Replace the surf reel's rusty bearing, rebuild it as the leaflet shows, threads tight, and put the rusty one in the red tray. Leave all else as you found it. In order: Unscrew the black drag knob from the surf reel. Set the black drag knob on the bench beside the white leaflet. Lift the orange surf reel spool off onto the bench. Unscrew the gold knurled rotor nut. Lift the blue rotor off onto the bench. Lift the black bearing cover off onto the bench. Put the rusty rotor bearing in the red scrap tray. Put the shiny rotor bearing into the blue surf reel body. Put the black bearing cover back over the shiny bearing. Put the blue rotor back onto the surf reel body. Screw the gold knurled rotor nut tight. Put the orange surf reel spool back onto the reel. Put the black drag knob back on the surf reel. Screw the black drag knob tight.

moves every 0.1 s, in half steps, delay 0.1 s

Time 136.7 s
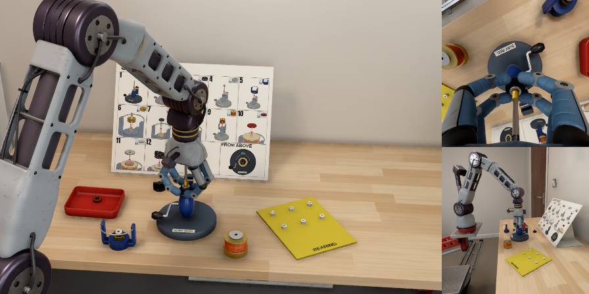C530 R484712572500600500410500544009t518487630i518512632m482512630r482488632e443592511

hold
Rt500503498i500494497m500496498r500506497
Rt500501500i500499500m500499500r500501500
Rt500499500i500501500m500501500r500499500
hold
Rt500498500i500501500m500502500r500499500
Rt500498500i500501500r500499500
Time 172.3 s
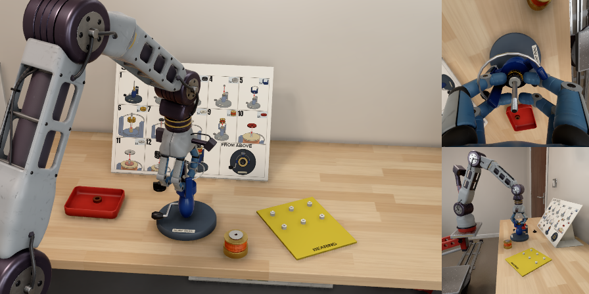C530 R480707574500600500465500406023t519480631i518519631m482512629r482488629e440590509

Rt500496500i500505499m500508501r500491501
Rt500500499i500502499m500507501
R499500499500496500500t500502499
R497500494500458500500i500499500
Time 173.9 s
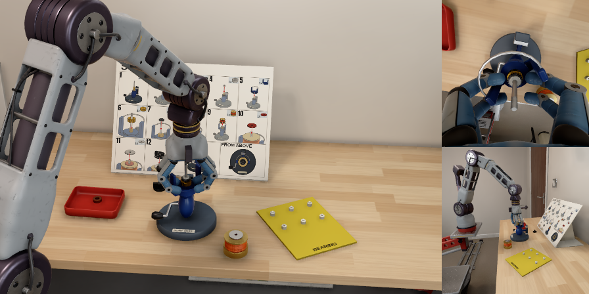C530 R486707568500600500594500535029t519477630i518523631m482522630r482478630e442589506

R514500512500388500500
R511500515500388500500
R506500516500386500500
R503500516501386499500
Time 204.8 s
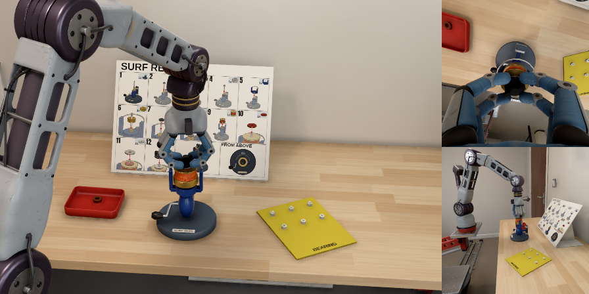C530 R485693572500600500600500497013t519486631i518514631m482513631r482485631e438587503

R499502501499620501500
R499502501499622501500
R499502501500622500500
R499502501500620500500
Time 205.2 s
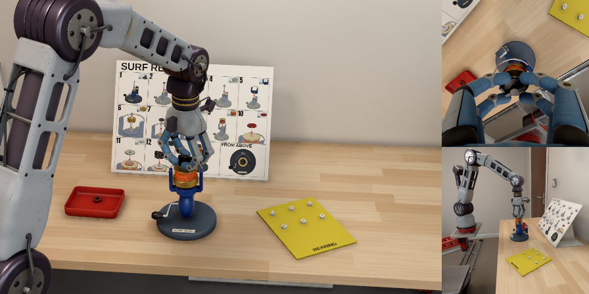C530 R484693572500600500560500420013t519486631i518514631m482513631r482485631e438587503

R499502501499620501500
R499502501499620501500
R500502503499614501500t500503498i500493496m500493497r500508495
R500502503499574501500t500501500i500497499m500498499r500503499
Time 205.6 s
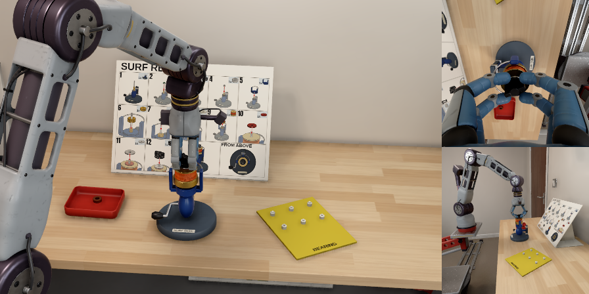C530 R484693572500600500478500402013t519486631i518514631m482513631r482485631e438587503

R500502503500530500500t500499500i500501500m500501500r500499500
hold
Rt500498500i500501500m500501500r500498500
Rt500498500i500501500m500501500r500498500
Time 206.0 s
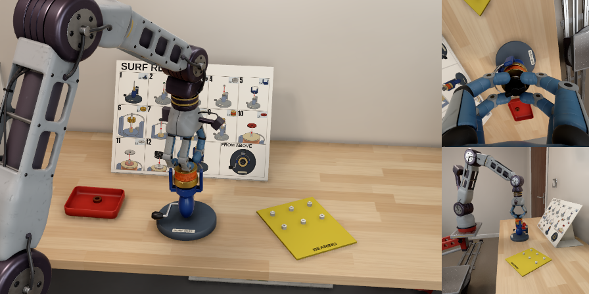C530 R484693572500600500465500406015t519485631i518515631m482514631r482484631e438587503

R500500500500500500500t500496500i500503500m500503500r500496500
Rt500496500i500506500m500507500r500496500
Ri500507500
Ri500503500m500504500
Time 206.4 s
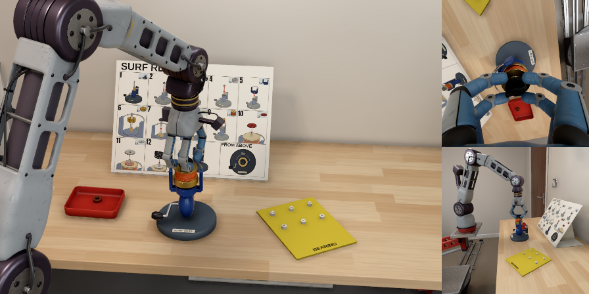C530 R484693572500600500465500406024t519480631i518520631m482520631r482480631e438587503

R500500500500478500500t499499500m500501500
R500502500500432500500
R500502500500394500500
R500500500500380500500
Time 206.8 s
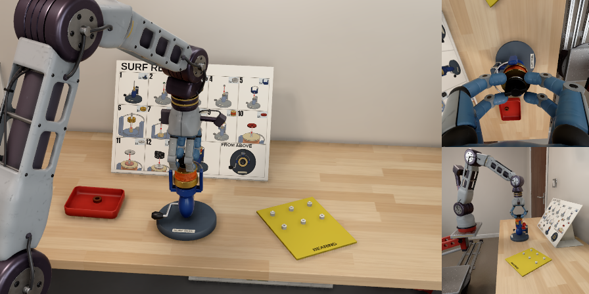C530 R484694572500600500508500400026t518480631i518521631m482521631r482479631e438587503

R500500500501378499500i500499500
R500500500501380499500
R500500500500380500500
R500500500500378500500
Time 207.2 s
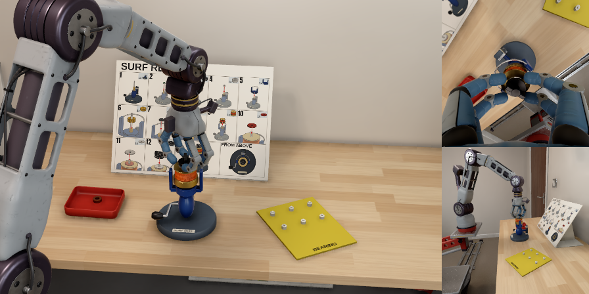C530 R484694572500600500583500444025t518479631i518521631m482521631r482479631e438587503

R500500500501378501500
R500500500501380501500
R500500500501380499500
R500500500501378499500
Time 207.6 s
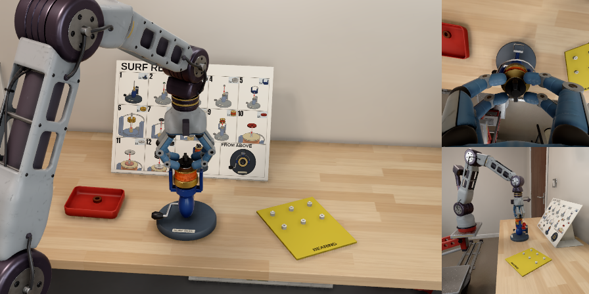C530 R484694572500600500596500529025t518479631i518520631m482521631r482479631e438587503

R500500500501378499500
R500500500500380500500
R500500500500380500500
R500500500500380500500
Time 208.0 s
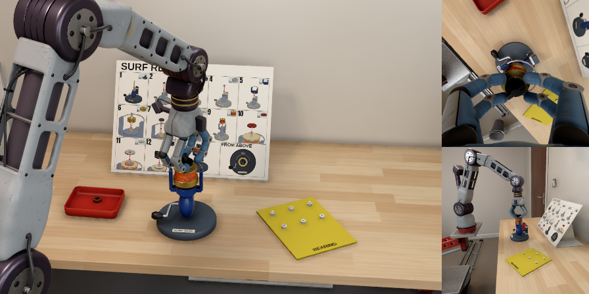C530 R484694572500600500537500593025t518479631i518520631m482521631r482479631e438587503

R500500500501378499500
R500500500501378499500
R500500500500380500500
R500500500500380500500
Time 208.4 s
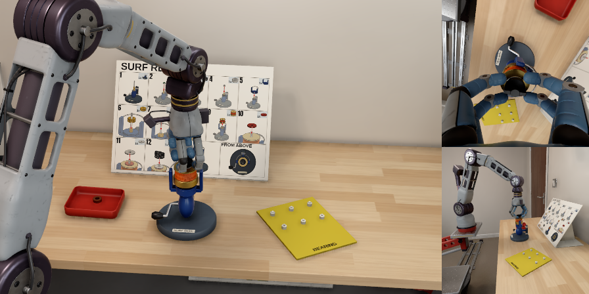C530 R484694572500600500451500587025t518479631i518520631m482521631r482479631e438587503

R500500500500378500500
R500500500500378500500
R500500500501380499500
R500500500501380499500
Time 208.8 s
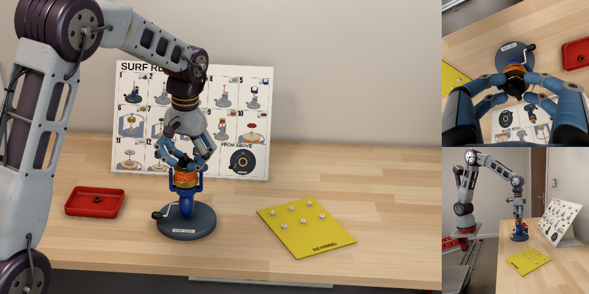C530 R484694572500600500404500527025t518479631i518520631m482521631r482479631e438587503

R500500500501378499500t500503500i500496500m500496500r500504500
R500500500500378500500t500505500i500495500m500495500r500506500
R500500500500402500500i500495500m500495500
R500500500500448500500t500503500i500494500m500495500r500506500
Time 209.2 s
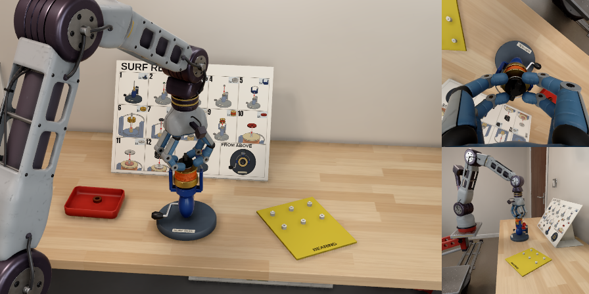C530 R484694572500600500418500443018t518483631i518517631m482518631r482483631e438587503

R500500500t500503500i500499500m500495500r500506500
Rt500498500i500500499m500495500r500501499
Rt500500499i500496498m500498499r500503498
R500500500500524500500t500502498i500492496m500496497r500506496
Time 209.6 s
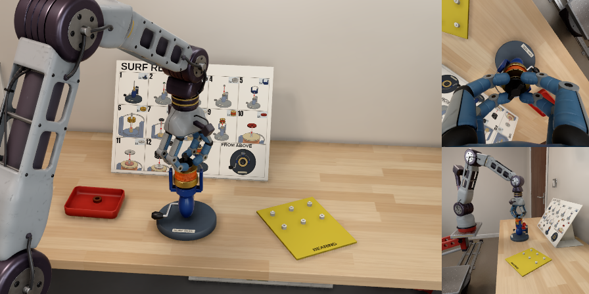C530 R484694572500600500426500432016t518484631i518516631m482513631r482486631e438587503

R500500500500570500500m500495496r500507496
R500500500500604500500
R500500500500618500500
R500498500499620501500t500503499i500494497m500495498r500507497
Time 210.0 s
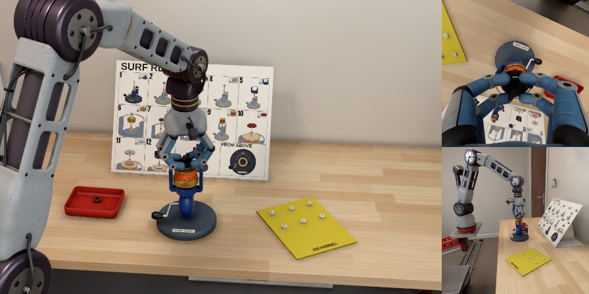C530 R484694572500600500400500492013t518485630i518514630m482512630r482487630e438587503

R500498500499622501500t500503498i500493496m500494497r500508496
R500500500499622501500i500492496
R500500500500620500500
R500498500500620500500
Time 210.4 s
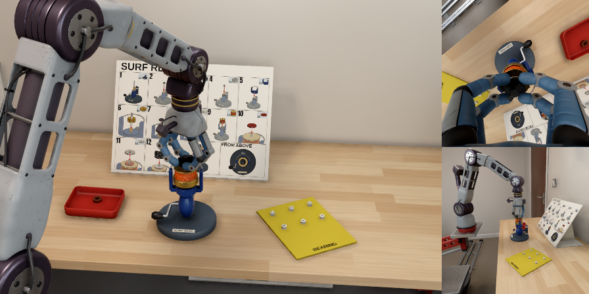C530 R484694572500600500431500573012t518485629i518513630m482512629r482487630e438587503

R500498500499620501500
R499498499499620501500m500495498
R499498499500622500500
R499498499500622500500
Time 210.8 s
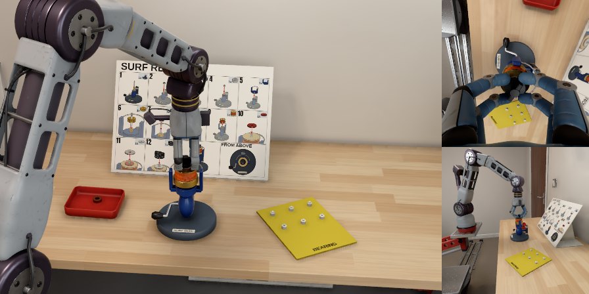C530 R484694572500600500513500599012t518485629i518513630m482512630r482487630e438587503

R500498500499620501500
R500498500499620501500
R500498500500620500500
R499498501500622500500
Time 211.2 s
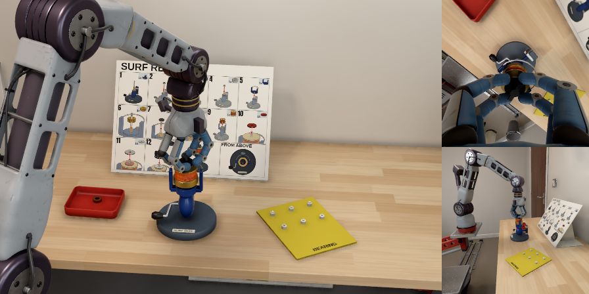C530 R485694572500600500585500552012t518485629i518513630m482512630r482487630e438587504

R499498501500622500500
R499498501500620500500
R499498501500620500500
R499500501499620501500
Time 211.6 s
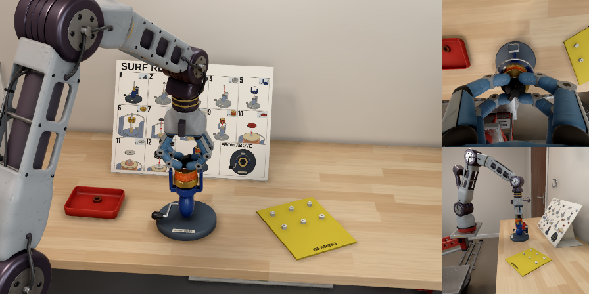C530 R484694572500600500597500477012t518485629i518513630m482512630r482487630e438587503

R499500501499620501500
R499498501500622500500
R500498503500622500500
R501498501499620501500
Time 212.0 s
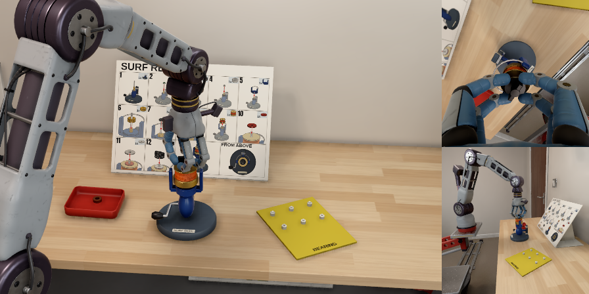C530 R484694572500600500533501406012t518485629i518513630m482512630r482488630e438587503

R501500501497620500500
R501500501499600499500t500502499i500496498m500497499r500504498
R500498500500556500500t500501500i500499500m500499500r500501500
Rt500499500i500501500m500501500r500499500
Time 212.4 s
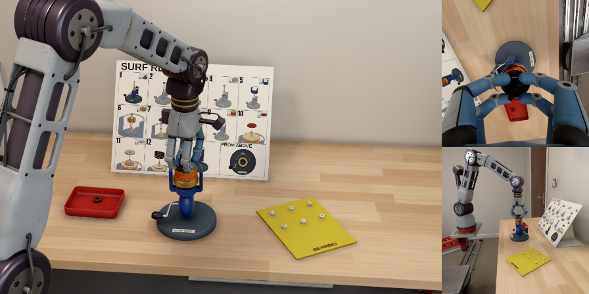C530 R484694572500600500468500405012t518485629i518513630m482512630r482487630e438587503

R501500501500502500500
Rt500499499i500501499m500501499r500500499
R500500500t500498500m500501500r500499500
Rt500495500i500504499m500504499r500495499
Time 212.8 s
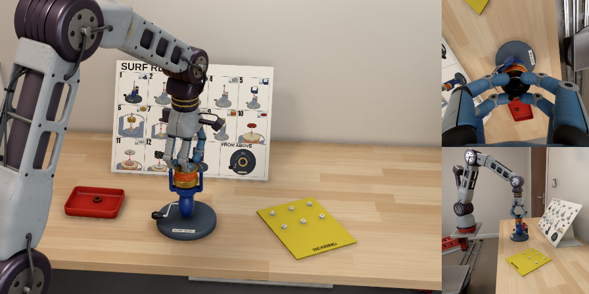C530 R484694572500600500465500406016t518484629i518516630m482514630r482486630e438587503

Rt500495501i500506500m500508500r500492500
Rt500497501i500506500m500508500r500492500
Ri500503501m500504501r500496501
R500500500500474500500r500499500
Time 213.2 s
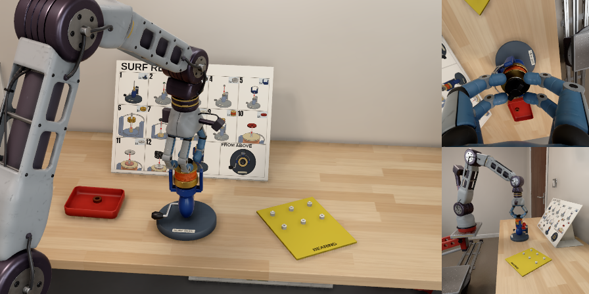C530 R484694572500600500465500406026t518479630i518521630m482521630r482479630e438587503

R500500500500426500500i500499500r500501500
R500500500500392500500i500499500m500499500
R500500500501382499500
R500500500501380499500r500501500
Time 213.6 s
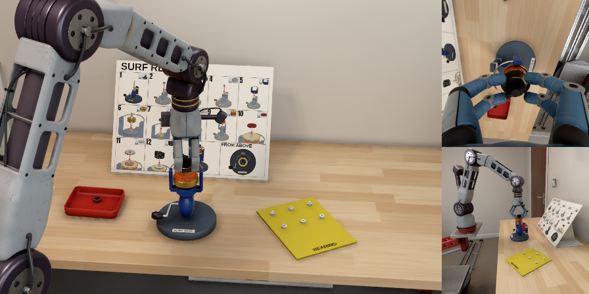C530 R484694572500600500532500405026t518479630i518521631m482521630r482479631e438587503

R500500500501378499500
R500500500500378500500
R500500500500380500500
R500500500500380500500
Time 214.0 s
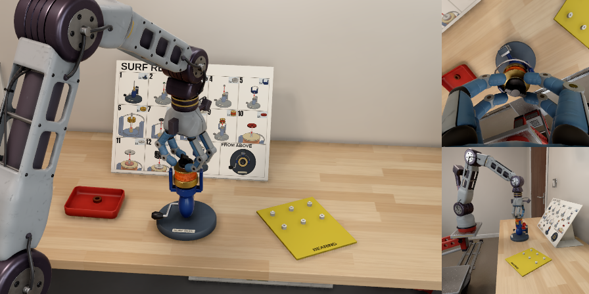C530 R484694572500600500590500456025t518479630i518521631m482521630r482479631e438587503

R500500500503378500500
R500500500503378500500
R500500500500380500500
R500500500500380500500
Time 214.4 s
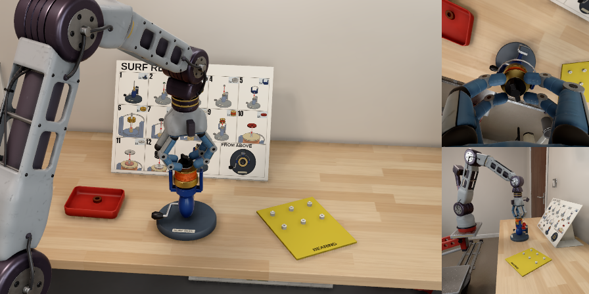C530 R484694572500600500586500552025t518479630i518521631m482521630r482480631e438587503

R500500500501378499500
R500500500501378499500
R500500500501380499500
R500500500500380500500
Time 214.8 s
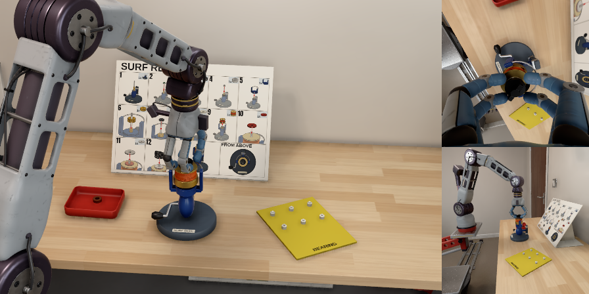C530 R484694572500600500513500599025t518479630i518521631m482521630r482480631e438587503

R500500500500378500500
R500500500500378500500
R500500500501380499500
R500500500501380499500
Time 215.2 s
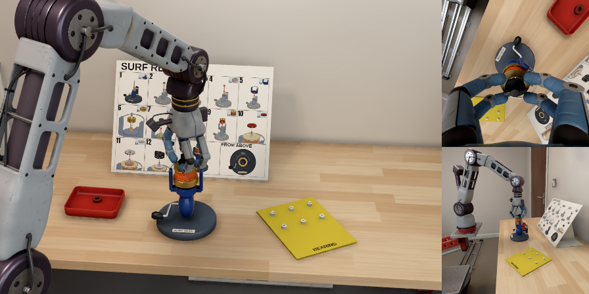C530 R484694572500600500431500572025t518479630i518521631m482521630r482480631e438587503

R500500500501380499500
R500500500500378500500
R500500500500378500500
R500500500501380499500t500503500i500497500m500497500r500503500
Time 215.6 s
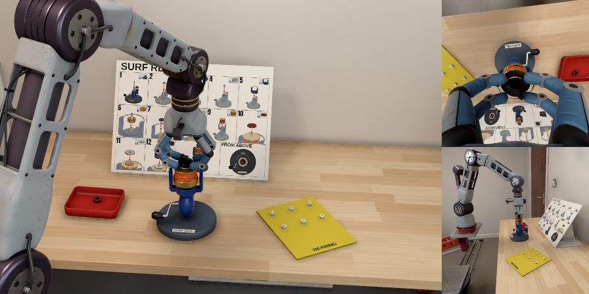C530 R484694572500600500400500491025t518479630i518521631m482521630r482480631e438587504

R500500500501380499500t500505500i500495500m500495500r500505500
R500500500500406500500i500495500r500505500
R500500500500452500500t500503500i500495500m500495500r500505500
Rt500503500i500495500m500495500r500505500
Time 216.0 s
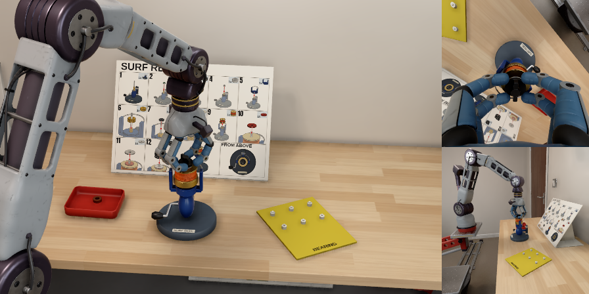C530 R484694572500600500426500433016t518484630i518516631m482516630r482484631e438587504

Ri500500499m500495500r500502500
Rt500499500i500499499m500499500
R500500500500528500500t500500499i500495498m500497498r500504498
R500500500500574500500t500503498i500491496m500494496r500508496
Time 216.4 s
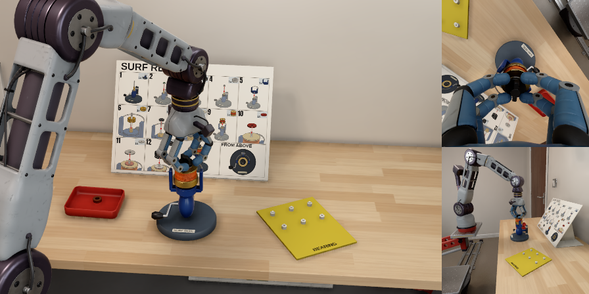C530 R484694572500600500421500438015t518484630i518515630m482514631r482486631e438587503

R500500500499608501500t500503498i500494497m500495497r500506497
R500500500499620501500m500495497
R500500500499620501500i500495498m500495497r500506497
R500500500500620500500t500503498i500494497m500494496
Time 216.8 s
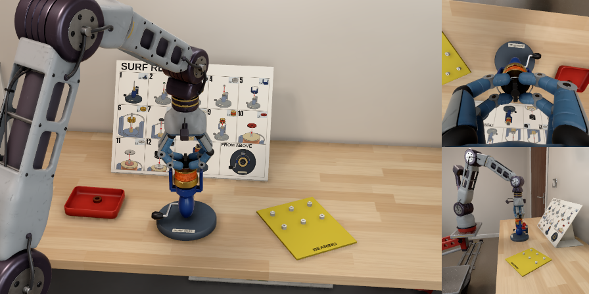C530 R484694572500600500401500516012t518485630i518513630m482513630r482487630e438587503

R500500500500620500500r500507496
R500498500499620501500m500494497
R500498500499622501500
R500498500499622501500
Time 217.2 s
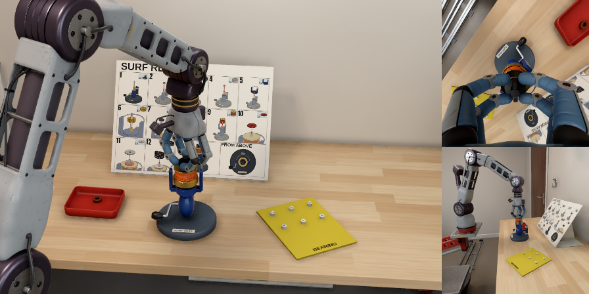C530 R484694572500600500441500581011t518486629i518513630m482513629r482488630e438587503

R500498500500620500500
R500498500500620500500
R500498500499620501500
R500500500499622501500
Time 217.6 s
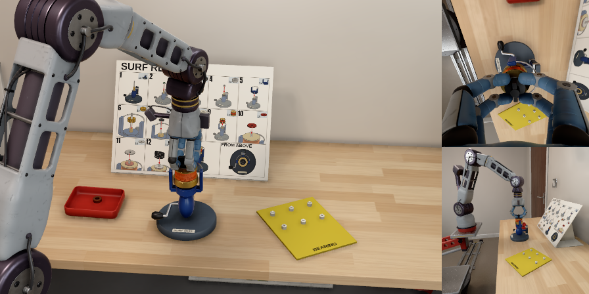C530 R484694572500600500536500593011t518485630i518512630m482512629r482488630e439587504

R500500500499622501500
R500498500500620500500
R500498500500620500500
R499500501499620501500
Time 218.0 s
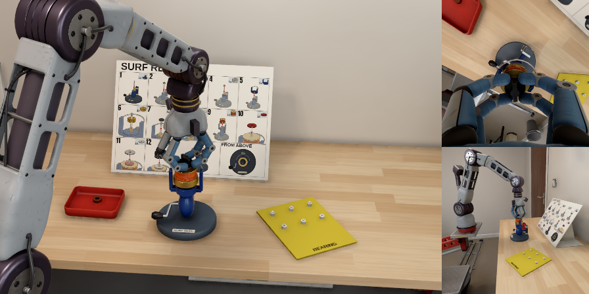C530 R484694572500600500595500530011t518485630i518512630m482512629r482487630e438587503

R499500501499620501500
R500498500500622500500
R500498500499622499500
R500500500499620501500
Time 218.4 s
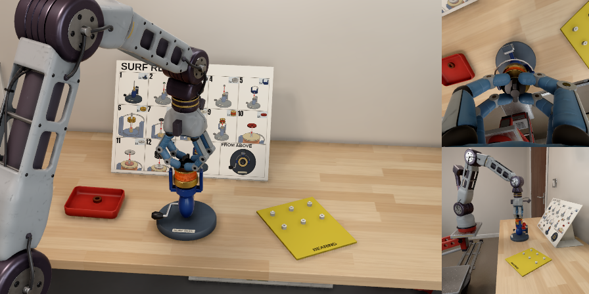C530 R484694572500600501589500454011t518485630i518512630m482512629r482488630e438587503

R499500501499620501500i500495498
R500500500499622501500r500506497
R501500501500620500500
R501500501499620499500
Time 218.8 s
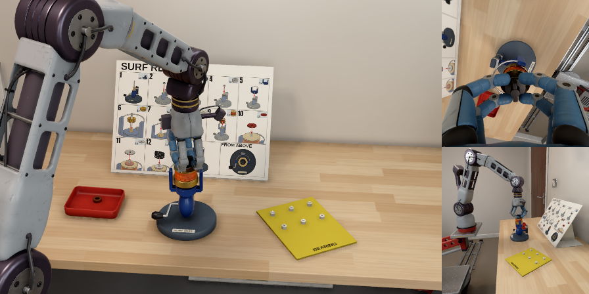C530 R484694572500600500509500400011t518486629i518513630m482512629r482488630e438587503

R500498500497596500500t500502500i500497499m500497499r500503499
R500498500500550500500t500499500i500499500m500499500r500501500
R500500500500516500500i500501500m500501500r500499500
hold
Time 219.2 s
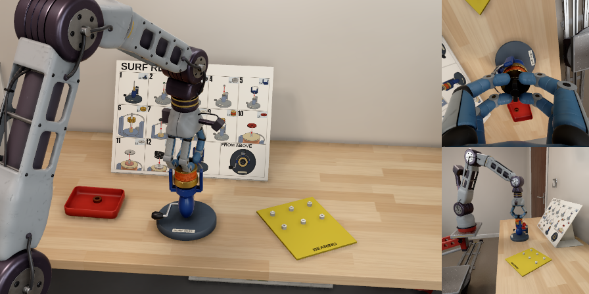C530 R484694572500600500465500406013t518484630i518513630m482513630r482486630e438587503

R501500501t500499499i500501499m500501499r500499499
Ri500501500
R500500500t500495500i500505500m500505500r500495500
Rt500496501i500507500m500506500r500493500
Ri500507500m500507500
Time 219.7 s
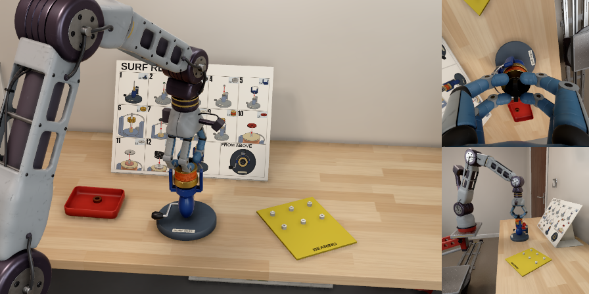C530 R484694572500600500465500406017t518483629i518516630m482516630r482485630e438587504

Ri500503500m500503501r500497501
R500500500500474500500
R500500500500426500500
R500500500501392501500i500499500m500499500
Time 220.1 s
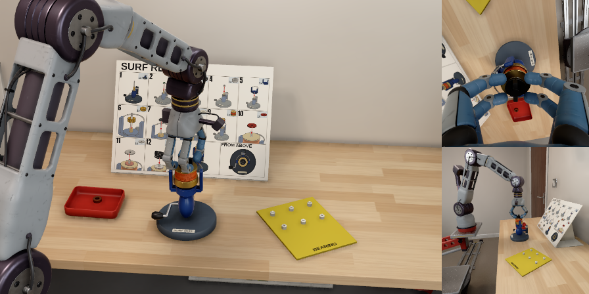C530 R484694572500600500472500404026t518480630i518521630m482521631r482479631e438587504

R500500500503380500500
R500500500501380499500
R500500500501380499500
R500500500500378500500
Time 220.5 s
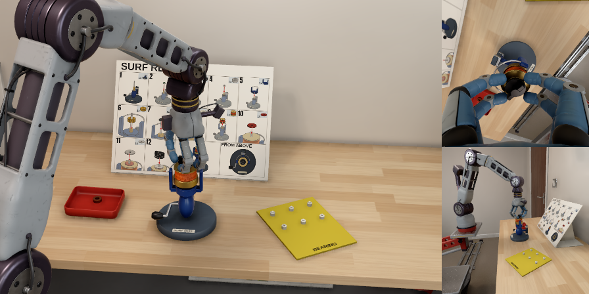C530 R484694572500600500552500415025t518480630i518521630m482521631r482479631e438587503

R500500500500378500500
R500500500501380499500
R500500500501380499500
R500500500500378500500
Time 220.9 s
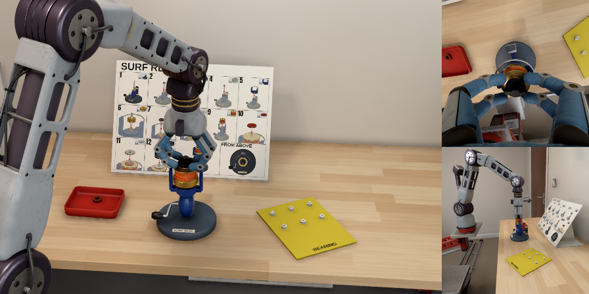C530 R484694572500600500599500487025t518480630i518520630m482521631r482479631e438587504

R500500500500378500500
R500500500500380500500
R500500500500380500500
R500500500501378501500
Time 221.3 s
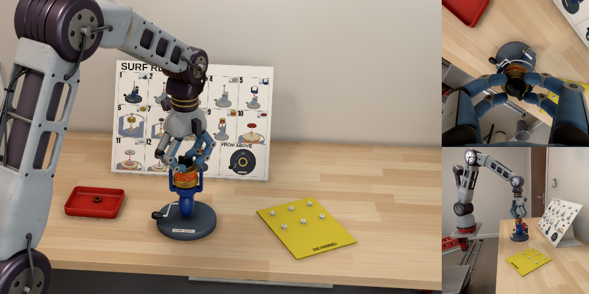C530 R484694572500600500572500570025t518480630i518520630m482521631r482479631e438587504

R500500500501378501500
R500500500501380499500
R500500500501380499500
R500500500501378499500
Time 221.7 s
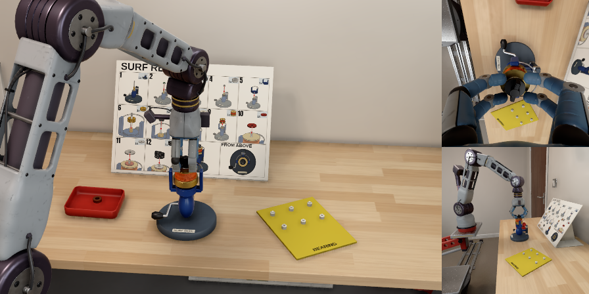C530 R484694572500600500480500598025t518480630i518520630m482521631r482479631e438587503

R500500500500378500500
R500500500500380500500
R500500500501380499500
R500500500501378499500
